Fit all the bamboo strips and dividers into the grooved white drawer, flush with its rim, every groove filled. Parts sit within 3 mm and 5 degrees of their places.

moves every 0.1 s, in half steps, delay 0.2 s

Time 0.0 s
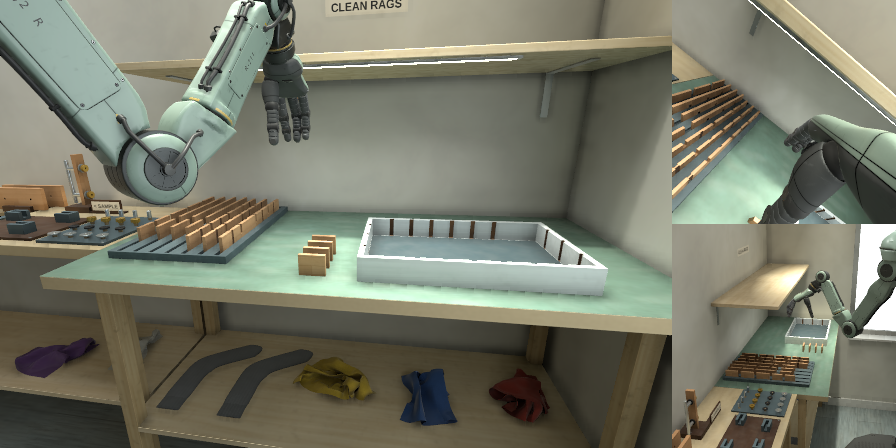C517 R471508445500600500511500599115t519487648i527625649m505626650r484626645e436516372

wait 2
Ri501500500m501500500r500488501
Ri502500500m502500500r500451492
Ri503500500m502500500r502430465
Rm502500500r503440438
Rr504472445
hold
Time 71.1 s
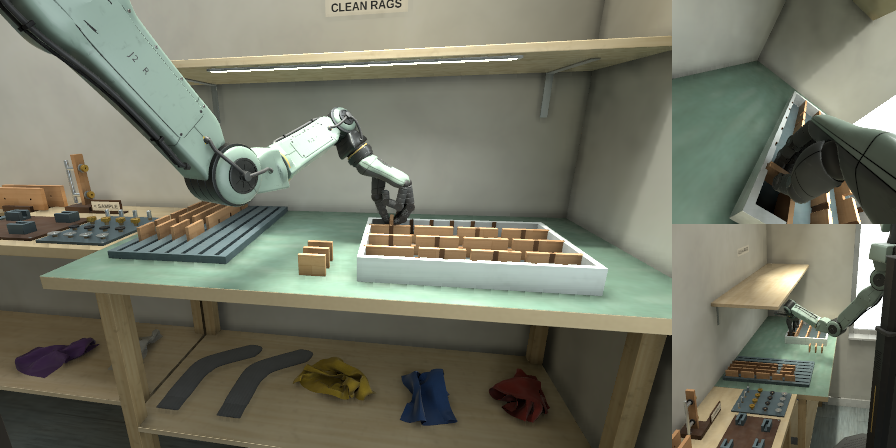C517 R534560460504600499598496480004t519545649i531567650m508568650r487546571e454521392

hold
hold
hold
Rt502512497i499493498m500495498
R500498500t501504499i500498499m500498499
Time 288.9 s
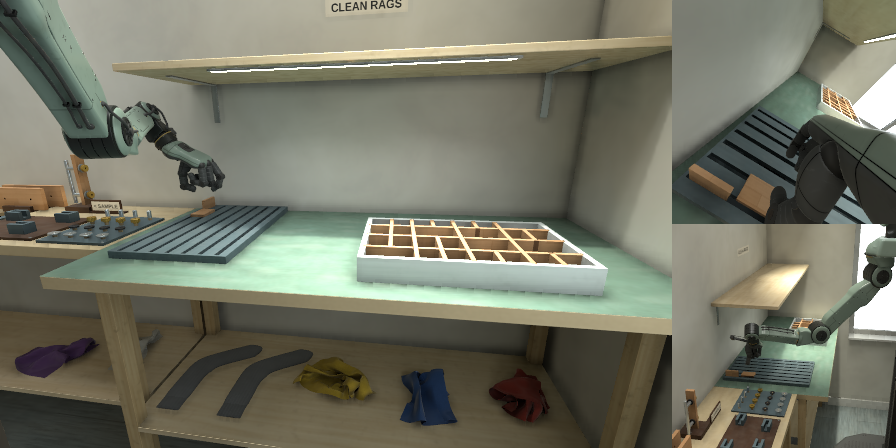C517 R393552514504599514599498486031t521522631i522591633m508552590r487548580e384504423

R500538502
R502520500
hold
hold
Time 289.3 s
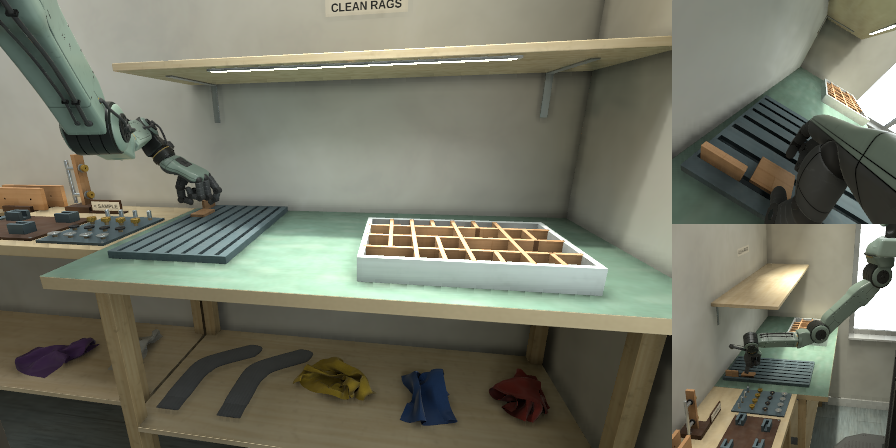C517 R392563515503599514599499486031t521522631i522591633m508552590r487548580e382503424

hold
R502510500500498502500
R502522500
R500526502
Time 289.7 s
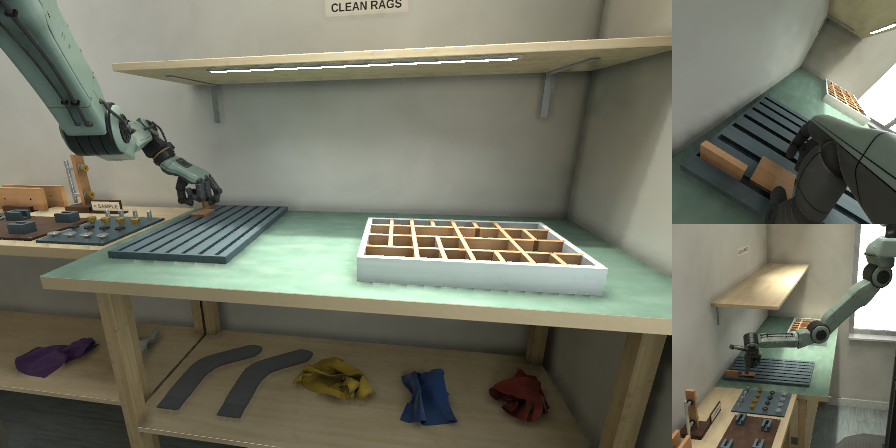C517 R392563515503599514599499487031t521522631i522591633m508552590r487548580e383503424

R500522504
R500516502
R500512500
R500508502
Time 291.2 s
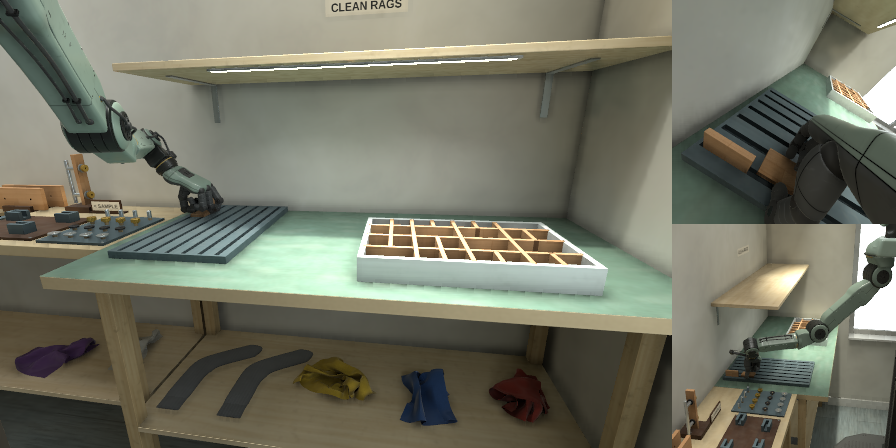C517 R392570515502599514599500487025t522526629i522587631m508552590r487548580e383502425

Rt500501499i500499499m500500499
Rt500504498i500499499m500500497r500500498
R500498500m500499496r500500496
R502490500t500504499i500497499m500500496
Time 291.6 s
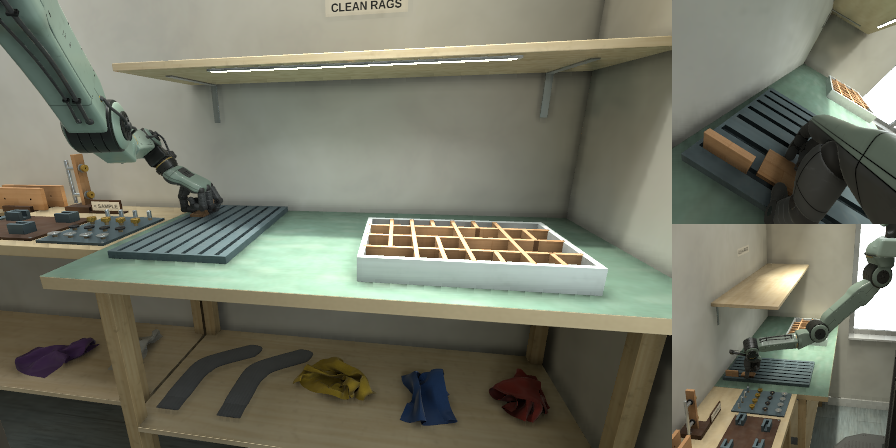C517 R392570515502599514599500487023t522526629i523584630m508552590r487548580e383502425

R502484500m500500496r500500496
R500480500m500500496r500500497
R500480500i501496499m500500496r500500497
R500482500m500500496r500501497
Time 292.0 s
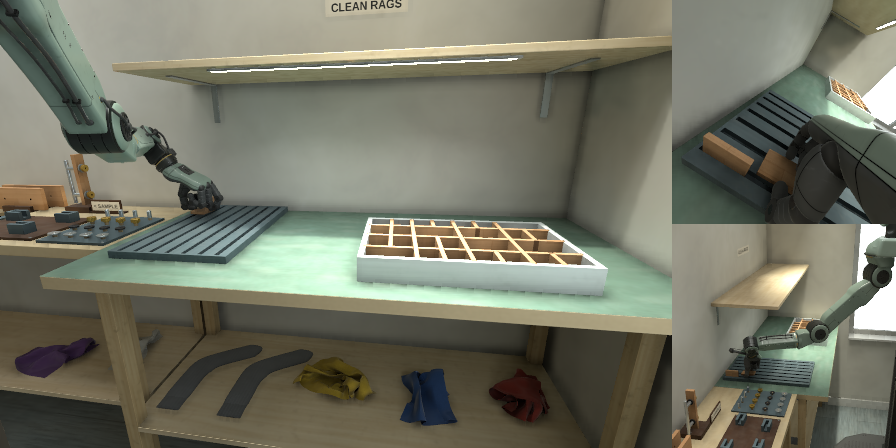C517 R392568515502599514599500487022t522527628i522586630m508552584r487548575e383502425

R500488500
R500494500m500501497r500501498
hold
Rr500501498
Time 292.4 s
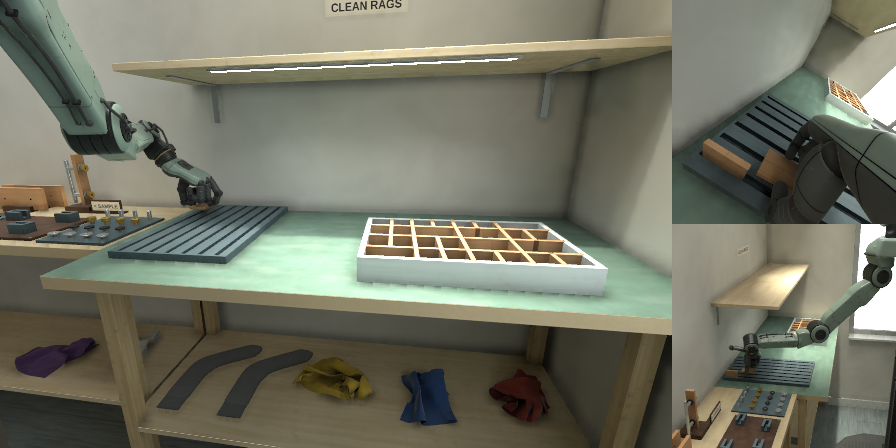C517 R392564515502599514599500487022t522527629i523585630m508552580r487549571e383502424

hold
R500490500
R500472500
R512458498
R536452493
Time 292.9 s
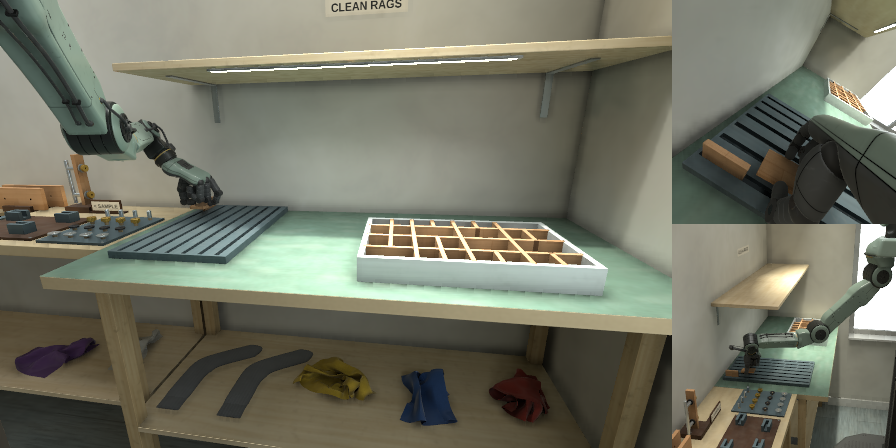C517 R392563515502599514599500487023t522527629i523585630m508553578r487550569e383503424

R568462491
R599482486
R619496483
R621502483500502500500
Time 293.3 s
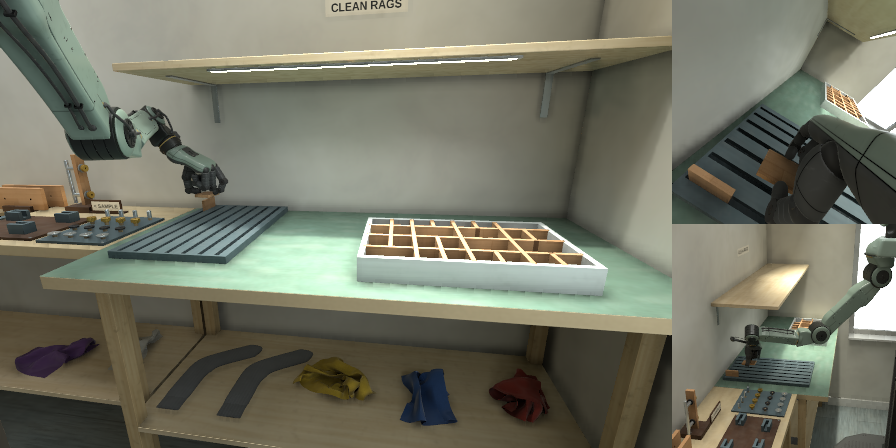C517 R400554514502599514599500487023t522527629i523585630m508553578r487550569e387506422

R619500483
R621500483
R617502482
R607508484
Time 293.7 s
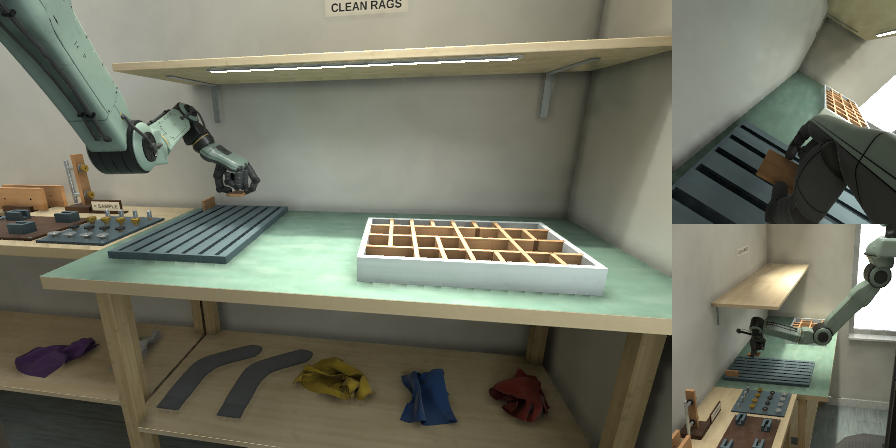C517 R426554510501599514599500487023t522527629i523585630m508553578r487550569e400512417

R578524489
R538548493
R508558498
R498548500
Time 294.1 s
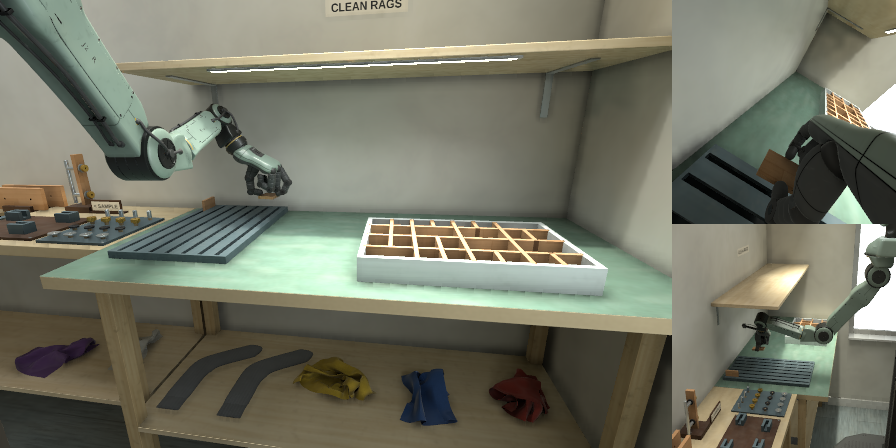C517 R449556507501599514599501487023t522527629i523585630m508553578r487550569e409514414

R498528500
hold
hold
R498500500
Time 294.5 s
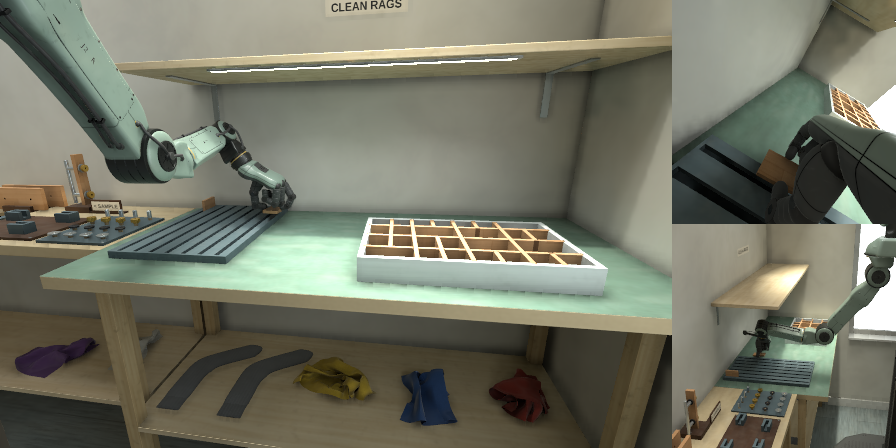C517 R450566506502599514599500487023t522527629i523585630m508553578r487550569e410515413

hold
R500502500
R500506500
R500508498
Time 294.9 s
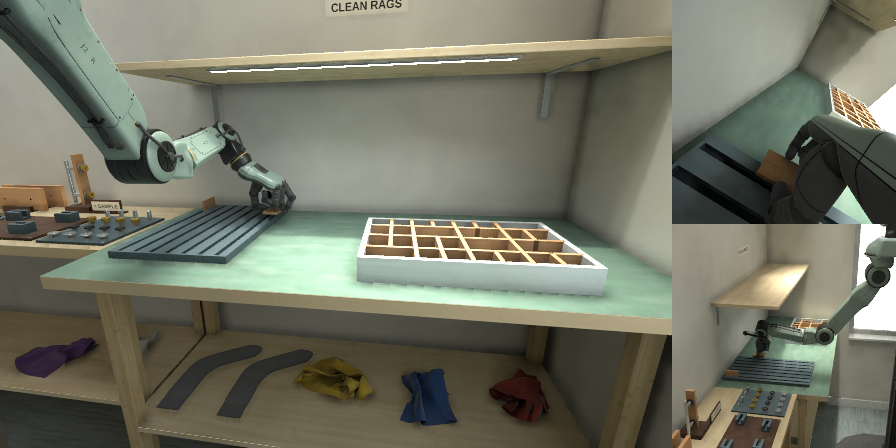C517 R450567506502599514599500487023t522527629i523585630m508553578r487550569e410516413

R500508498500502502500
R500508500
R500506500
R500506500
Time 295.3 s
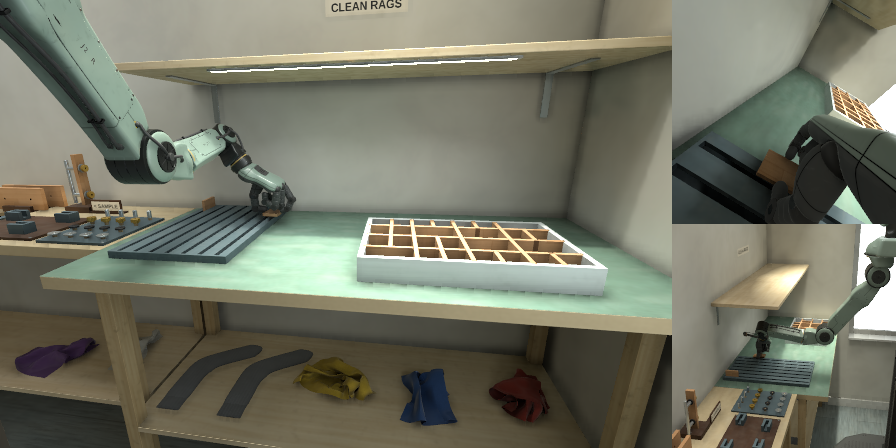C517 R450568506502599514599500486023t522527629i523585630m508553578r487550569e410516413

R500506500
hold
hold
Rt500502499i500497499
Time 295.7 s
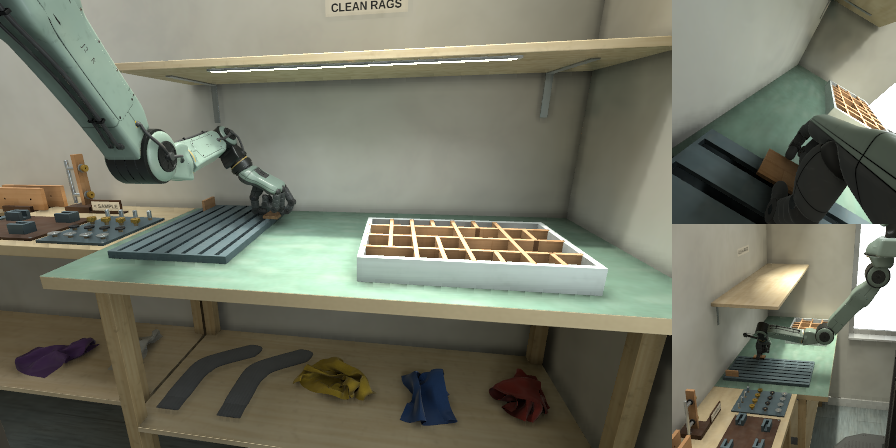C517 R450570506501599514599501486023t522527629i523585630m508553578r487550569e410516413

Rt500501500i500499500
Rt500499500i500501500
hold
Rt500498500i500502500
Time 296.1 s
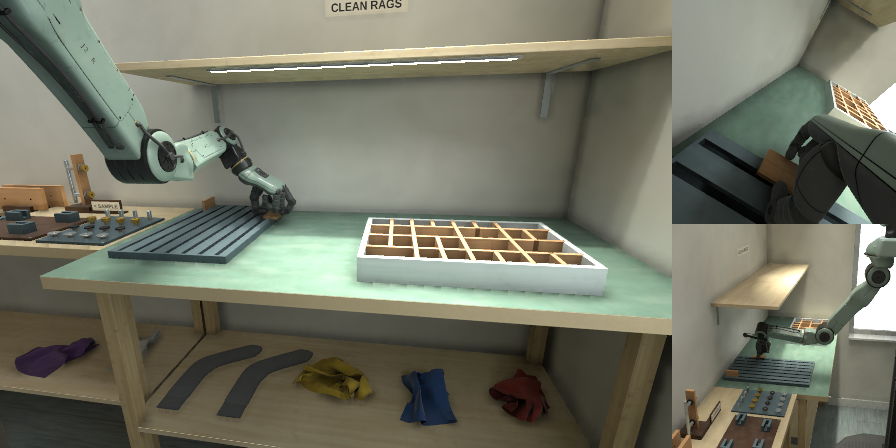C517 R450570506501599514599501486023t522527629i523586630m508553578r487550569e410516413

hold
Rt500497500i500503500
Rt499495503i499504503m500499505r500499504
Rt499496503m500500507r500499507
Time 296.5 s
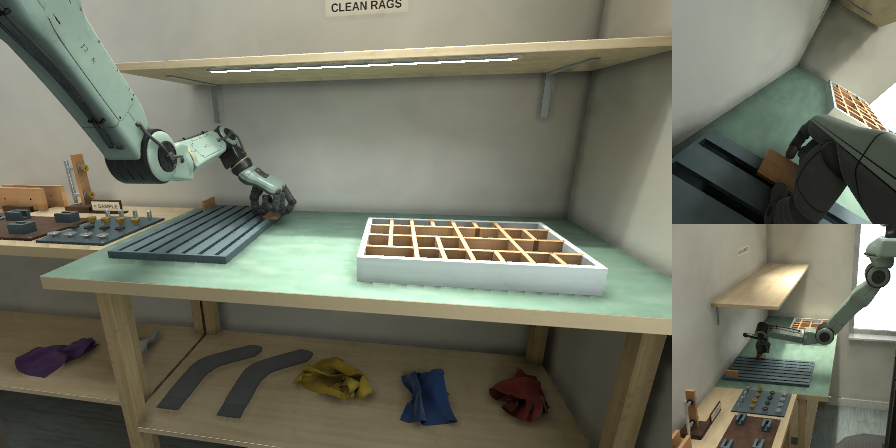C517 R450570506501599514599501486026t522525629i523587630m508553578r487550569e410516413

Ri499502502m500500507
Rm500500506r500499506
Rm500500504r500499504
Rm500500503
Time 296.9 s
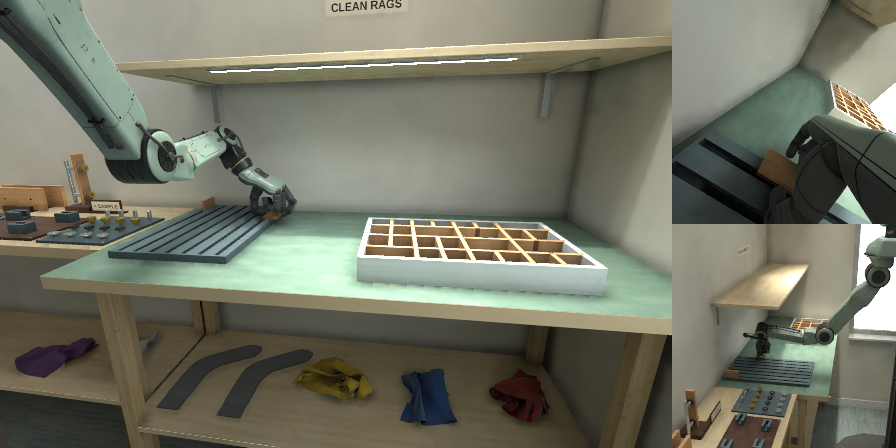C517 R450570506501599514599501486032t521521632i522591633m508553585r487549576e410516413

hold
Rm500500501r500500501
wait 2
R500498500
R500494498
R500488498
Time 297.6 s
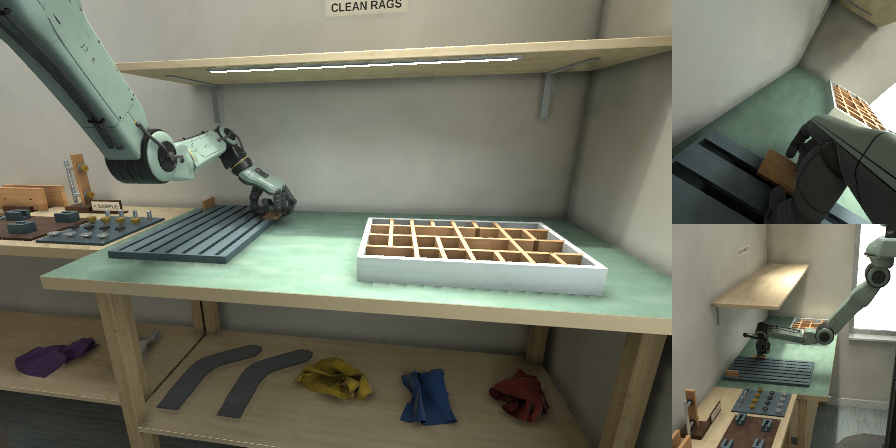C517 R450570506501599514599501486032t521521632i521591633m508552589r487548580e410516413

R500480498
R500474496
R500468494
R500466496
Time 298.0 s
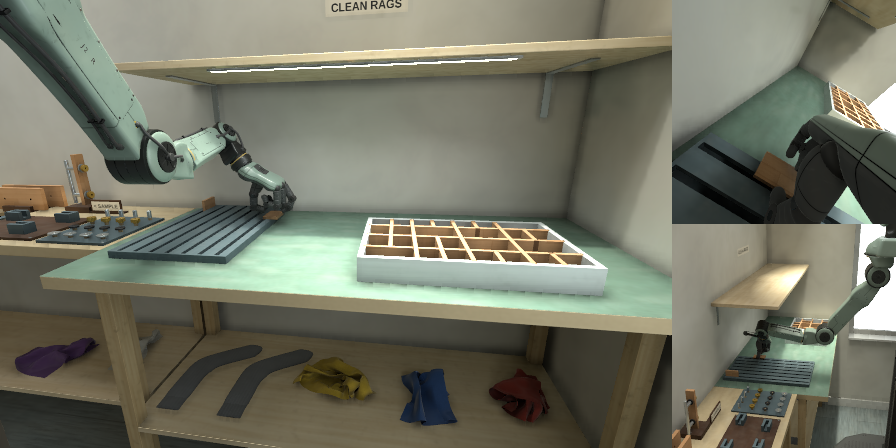C517 R450566506501599514599501486032t521521632i521591633m508552589r487548580e410516412

R500478498
hold
R500500500
hold
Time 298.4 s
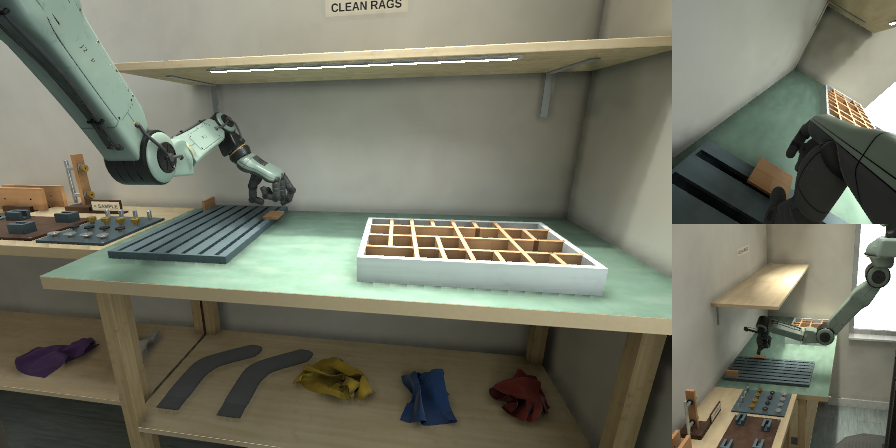C517 R450561505501599514599501486032t521521632i521591633m508552589r487548580e410516412

hold
Rt500498504i500504506m500500505
Rt501489513i502515514m499502524
Rt500477516i504526515m498526549
Rt499471511i506527509m500564552
Rt499478503i506513503m501562533
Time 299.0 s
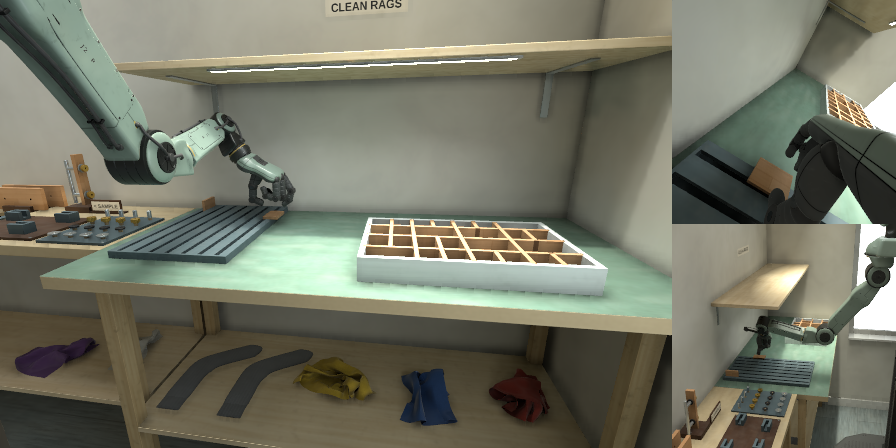C517 R450561505501599514599501486038t522517637i521598641m508552598r487548580e410516412

Rt498489499i505503501m502546510
Ri504502500m501520500
Ri502503499
hold
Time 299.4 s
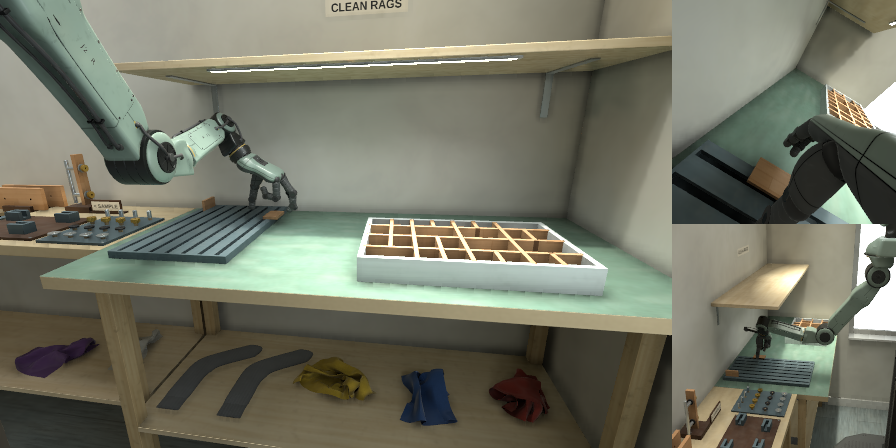C517 R450561505501599514599501486112t521488648i529622650m507617650r487548580e410516412

hold
hold
hold
Rt500503501i500501500m500499501
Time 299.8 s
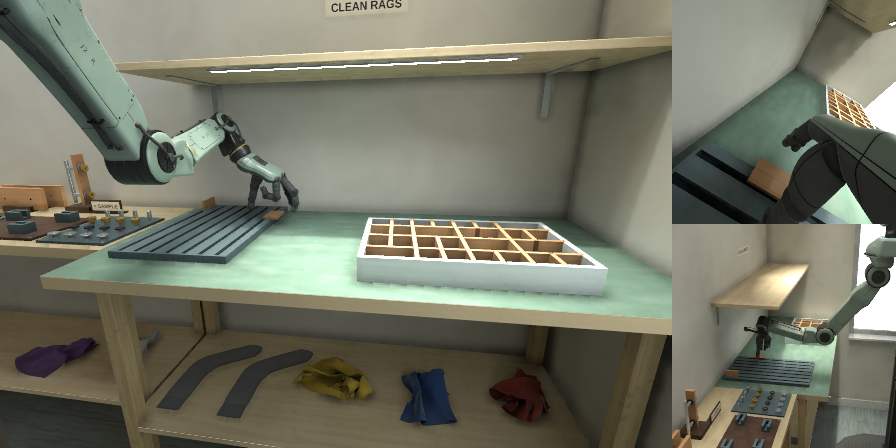C517 R450561505501599514599501486115t519487647i531622650m508625649r487548580e410516412

R500494500t500508501i500498499m500495500
R500488500t500511501i500494500m500492500
R500486500t500512501i500492500m500490500
R500488500t500511500i500491500m500490500
R500488500t500511500i500490500m500489500
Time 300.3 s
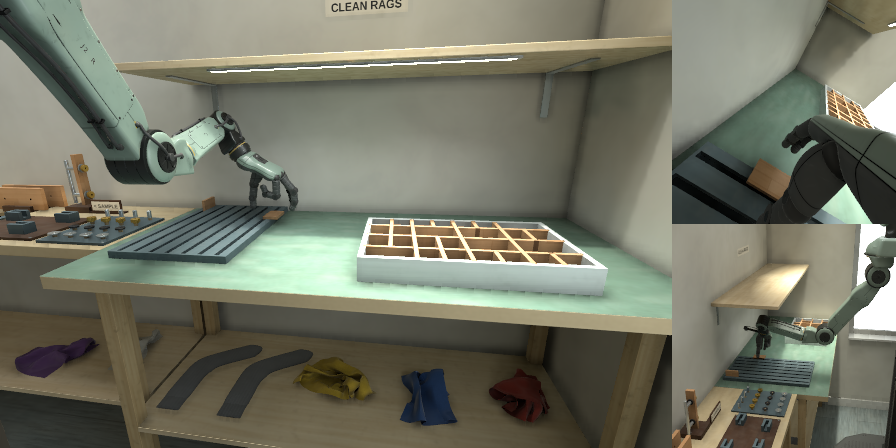C517 R450559505501599514599501486102t519497649i530617650m508619650r487548580e410516412

R502488500500500502500t500510500i500490500m500489500
R504490500500498506500t500510500i500490500m500489500
R504492500500498510500t500510500i500489500m500489500
R504492500500500512500t500509500i500489500m501489500
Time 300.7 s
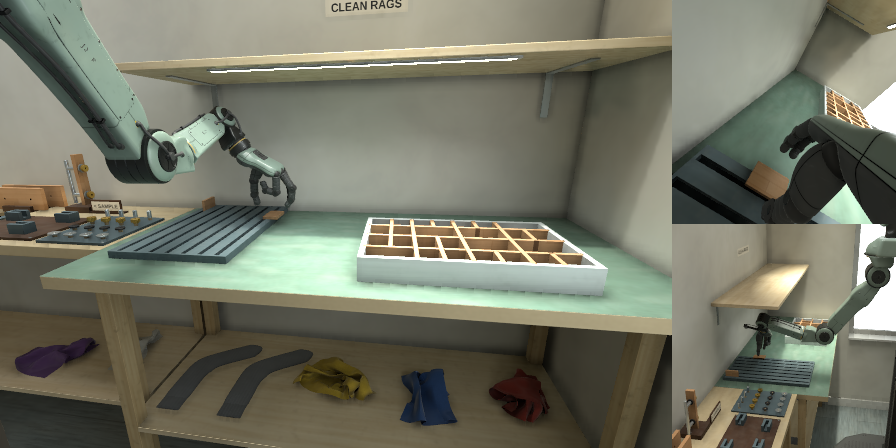C517 R450557505500599514599502486076t519510649i530605650m508605650r487548580e410516413

R504492502500500512500t500508500i500489500m501489500
R504494502498498512500t500508500i500495500m500495500
R506496500497498514500t500502500i500495500m500495500
R506498500499500516500t500503500m500496500
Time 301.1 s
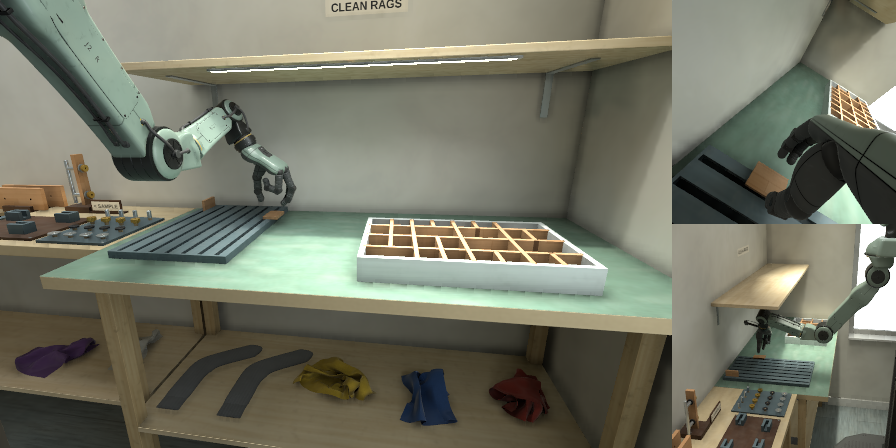C517 R451555505491599513599511487051t519521649i530591650m509592650r487548580e412514414

R508498500499500516500t500501499i500497499m500498499
R508500500497498516500t501508498i500495499m500496499r500500497
R506502502497498518500t500501500i500499500m499500500r500500499
R506500502499500518500t500504500i500498500m500498500
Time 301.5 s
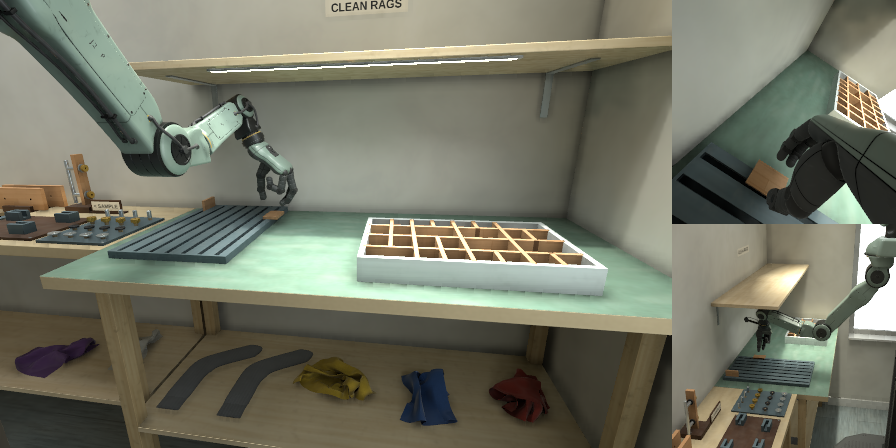C517 R452554505480597512597522487044t519525649i530587650m508588649r487548580e416513416

R506498502499500516500t500497501i500502501m500501501r500500502
R506500500499498514500t500498500
R504500500499498514500i500502500
R506500500497500514500
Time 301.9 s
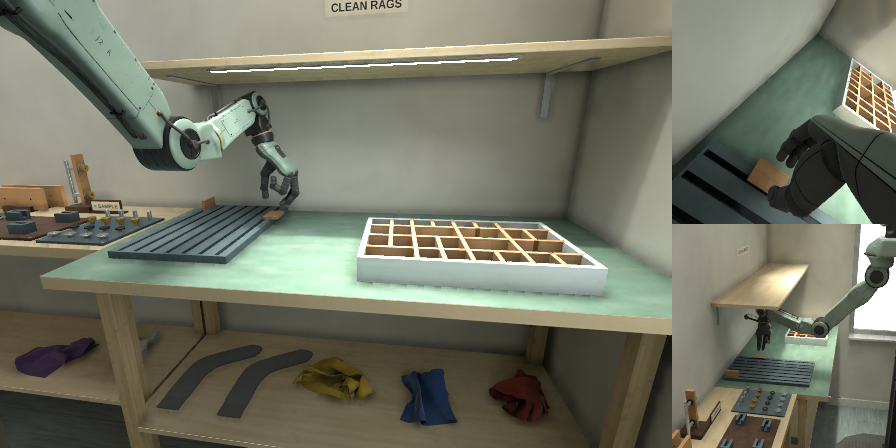C517 R452554506467594511593534488040t520527649i530586650m508587650r487548579e421510417

R506500500497500514500
R506502500500498512500
R504502500500498512500
R502500502500500510500
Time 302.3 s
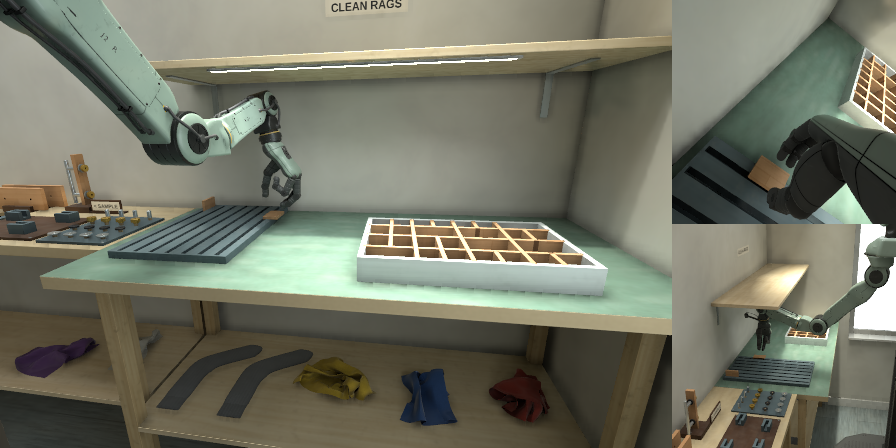C517 R453555506457590509589544488043t519525648i530587650m508587650r487548580e424508419

R504500502500500510500
R504502500500500510500
R504502500500498508500
R504504500500498506500
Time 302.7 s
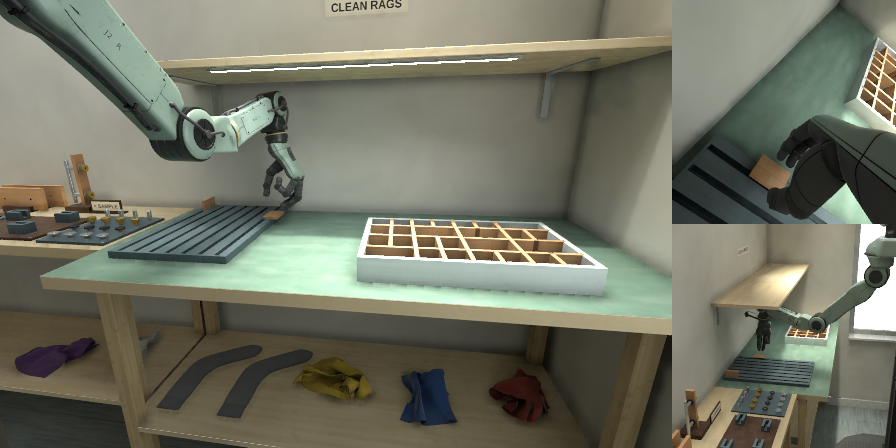C517 R454555506450586509585551488043t519525648i530587650m508587650r487548580e427506420

R502506500500500504500
R500508500500500504500
R500508500
R502508500500500502500
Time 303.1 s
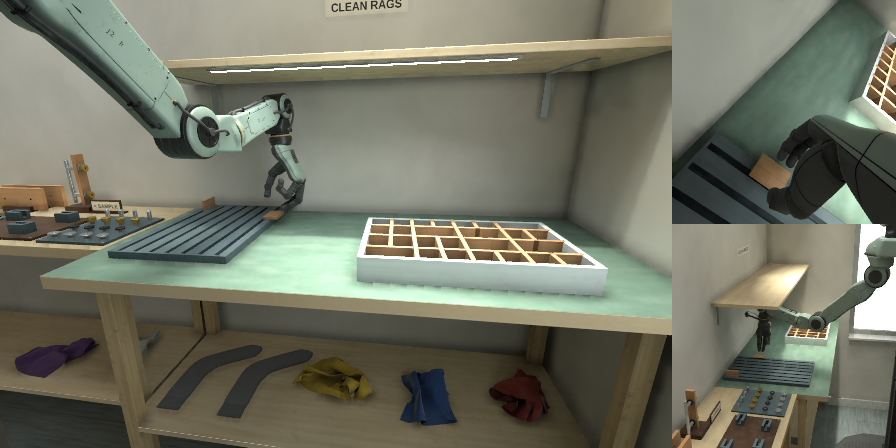C517 R454556506446584508583555489043t519525648i530587650m508587650r487548580e429505420

R502508500
R500506500
hold
hold
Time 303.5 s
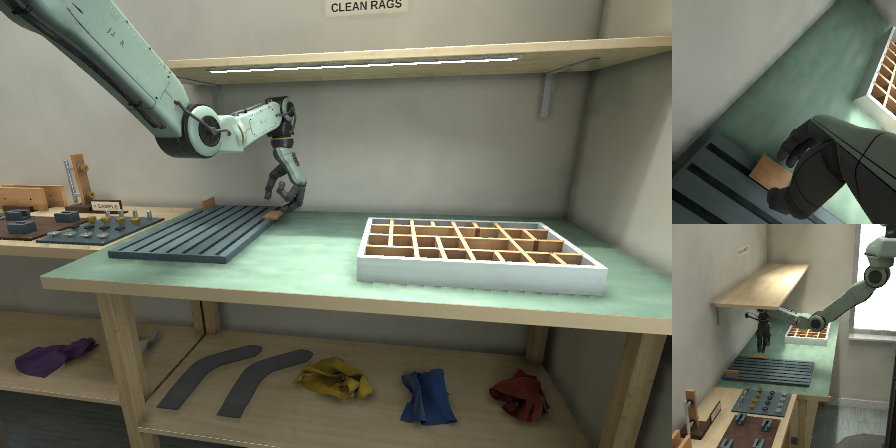C517 R454558506445583508582556489043t519525648i530587650m508587650r487548580e430505421

R500498500
R500502500
R500520500
R500538500500498500500
R500540500
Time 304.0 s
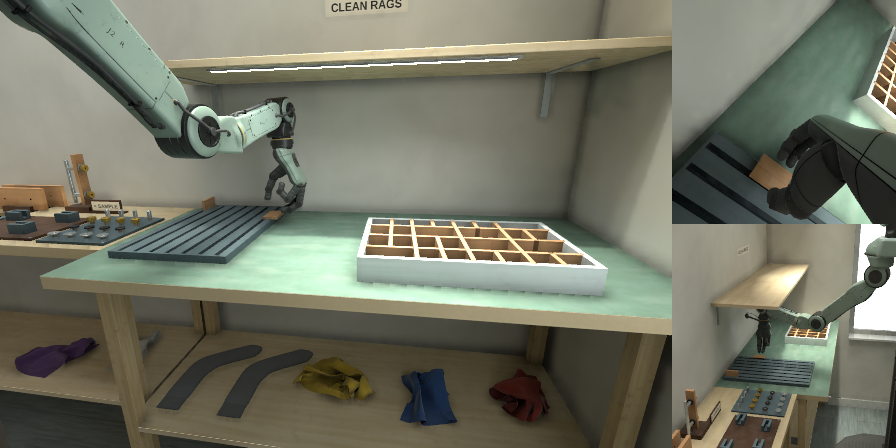C517 R454559506445583508582556489043t519525648i530587650m508587650r487548580e430505420

R500530500
R498518500
R492510500
R482504501
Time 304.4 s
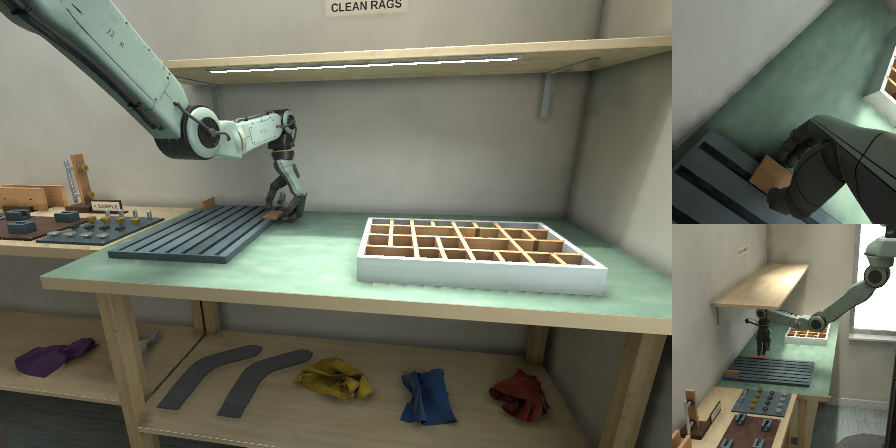C517 R454566506444583508582556490043t519525648i530587650m508587650r487548580e430505420

R476502503
R482500503
R492498502i501500500
R496492500
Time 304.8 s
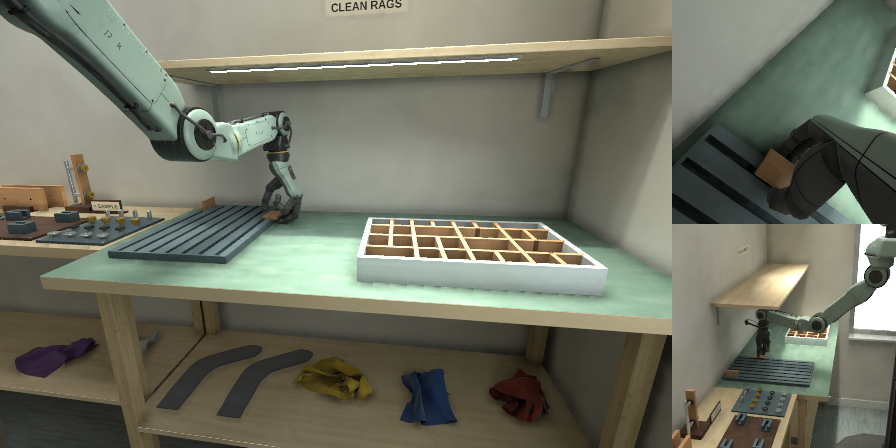C517 R450567506445583508582556490043t519525648i530587650m508587650r487548580e428506420

R498486500
R502482498
R506480498
R506488500
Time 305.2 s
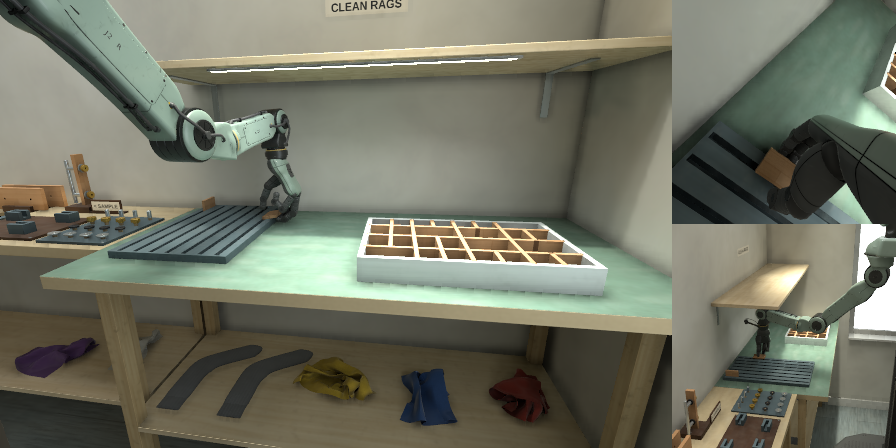C517 R450565506445583508582556490043t520525648i531587650m508587650r487548580e427506420

hold
R500500500
hold
hold
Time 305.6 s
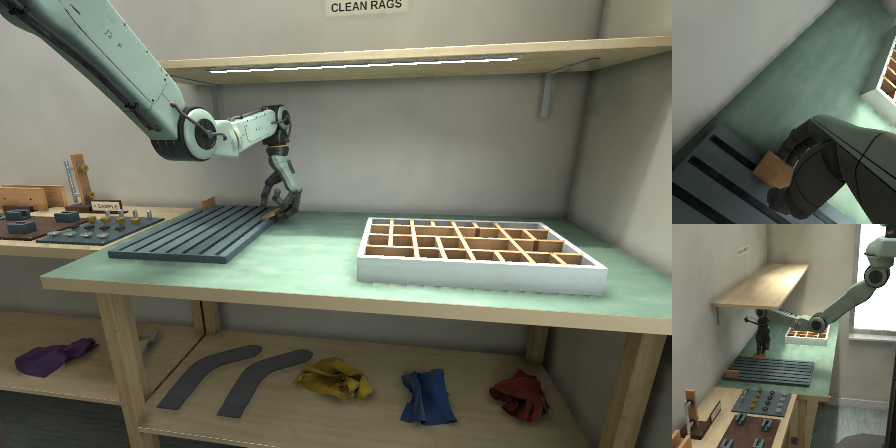C517 R451563506445583508582556490043t520525648i531587650m508587650r487548580e428506420

Rt500501500i499499500m500498500
Rt500504500i499495500m500495500
Rm500495500
Rt500504500i500495500m500495500
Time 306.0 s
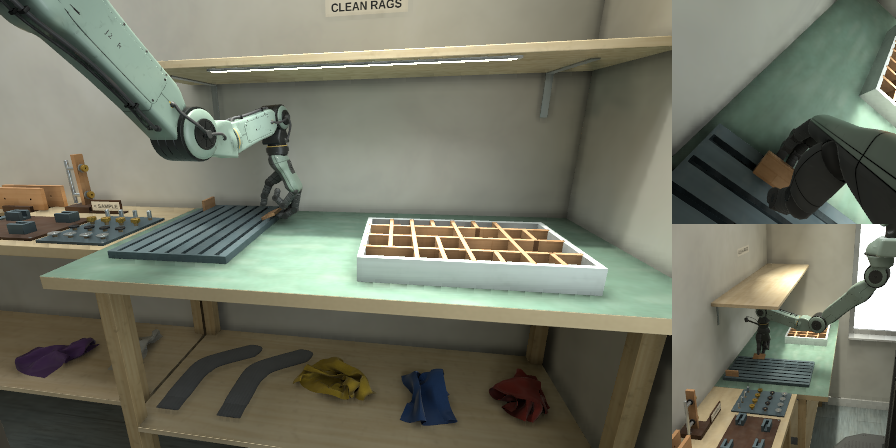C517 R450563506445583508582556490042t520526648i531587650m508586650r487548580e428506420

Rt500503500i500495500m500495500
Rt500503500m500495500
Rt500503500i500495500m500495500
Rt500504500i500495500m500495500
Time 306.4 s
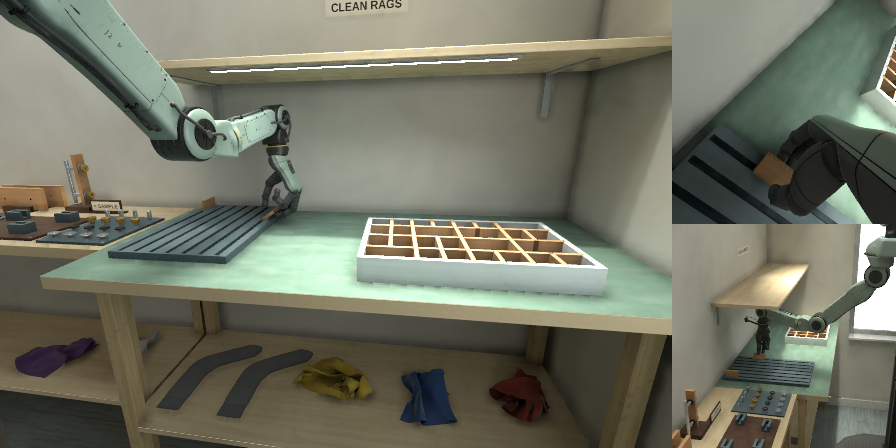C517 R450563506445583508582556490030t520530648i530580650m508580650r487548580e428506420

Rt500504500i500495500m500494500
Rt500504500i500495500m500494500
Rt500504500i500495500m500494500
Rt499504500i500495500m500494500
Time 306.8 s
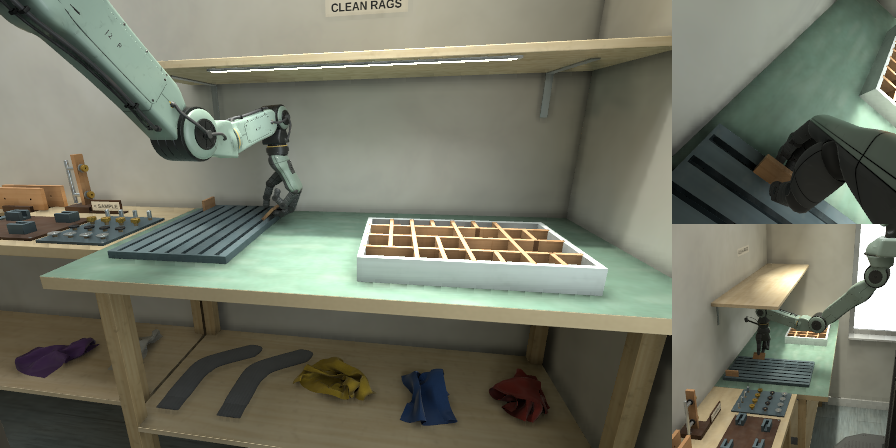C517 R450563506445583508582556490020t520534648i530574650m508573650r487548580e428506420

Rt499504500i500495500m500494499
Rt500504500i500495500m500494499
Rt500504500i500495500m500495500
Rt500501500m500499500
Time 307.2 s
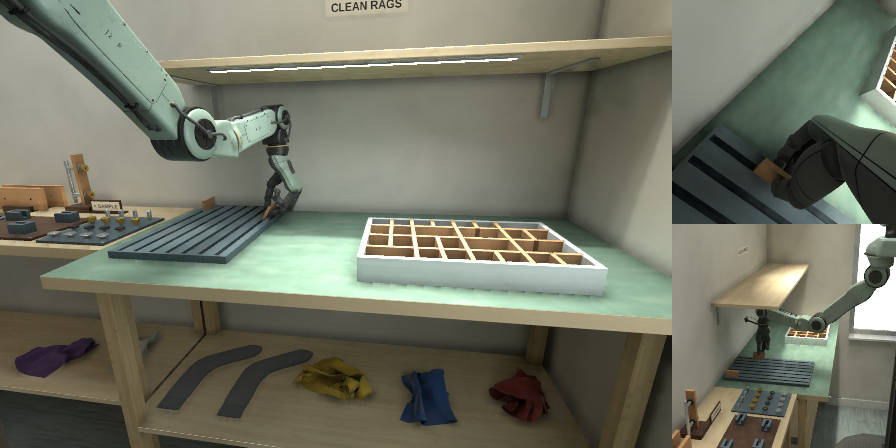C517 R450563506445583508582556490008t519539649i530568650m508566650r487548580e428506420

Rt501506498i500498498m500498498r500500499
Rt501512496i499496498m499496497r500500496
Rt502516495i499495497m499493496
Ri498494498r500500496
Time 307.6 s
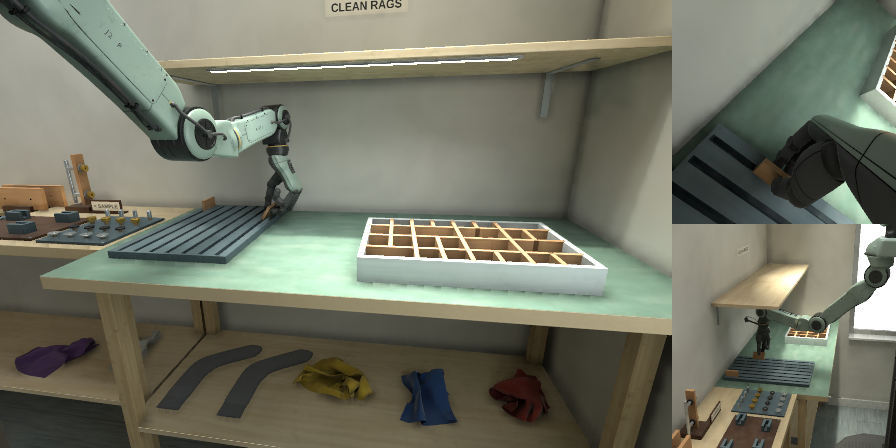C517 R451563506445583508582556490005t519540649i531565650m508564650r487548579e428506420

Ri498492498r500500497
Rr500500497
Ri499492497r500500497
Rt501514496i499493497r500498499
